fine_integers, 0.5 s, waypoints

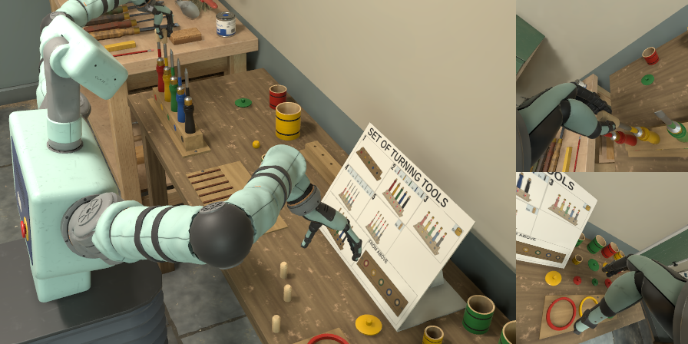R 463 -322 265, 0 0 -100, 78 -63 0, 81, tips 13 -10 103, 18 89 104, 3 90 105. L 457 719 286, 0 0 -100, -89 -46 0, 11, tips 13 -28 105, 20 -50 106, 5 -51 105. Base. Camera -58 -1162 1146, 33 74 -58, 91 -40 0
46308,-32203,26524,-28333,-13513,10,8060,1264,-1036,10330,1782,8898,10428,341,8963,10528,45678,71862,28637,-26839,16291,61,1064,1279,-2759,10461,2006,-5039,10568,538,-5127,10493,0,0,0

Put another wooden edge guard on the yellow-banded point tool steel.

46296,-32209,26525,-28319,-13507,-3,8060,1258,-1031,10331,1784,8896,10429,337,8961,10529,45733,71908,26514,-26839,16295,63,0,1447,-3870,10146,1866,-4345,10349,521,-4653,10300,1,0,0
